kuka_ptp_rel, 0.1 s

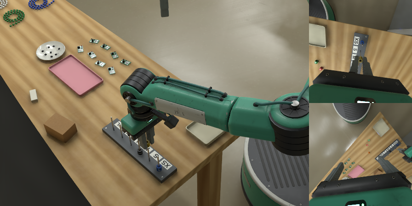R joints 106 13 -88 85 -74 97 -107, 577 28 345, 0 0 -100, 0 100 0, 110. L joints 85 47 -95 84 88 -81 -15, 663 318 103, 0 -1 -100, 80 60 -1, 14. Torso joints 596. Camera 640 1118 1104, -1 -68 -73, -99 9 -7

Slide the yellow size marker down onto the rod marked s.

L: PTP_REL {A1 -0.14, A2 -0.04, A3 -0.02, A4 -0.06, A5 -0.08, A6 0.14, A7 -0.01}
L: GRIP(0.0)
